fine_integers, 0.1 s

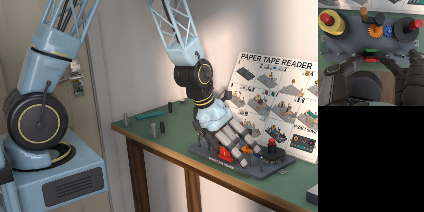R 599 12 52, 36 5 -93, 15 -99 1, 48, tips 0 -37 176, 30 109 169, 0 34 178, -30 108 169. Base. Camera -125 -1006 621, 43 85 -32, 87 -48 -9
59933,1156,5227,-30590,-2343,-5731,4834,0,-3715,17563,3035,10878,16930,0,3448,17849,-3034,10813,16881,0,0,0

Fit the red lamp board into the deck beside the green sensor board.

59891,1119,5230,-30589,-2323,-5742,5276,0,-4025,17570,3034,10865,16916,0,3491,17846,-3034,10820,16874,-8,0,1
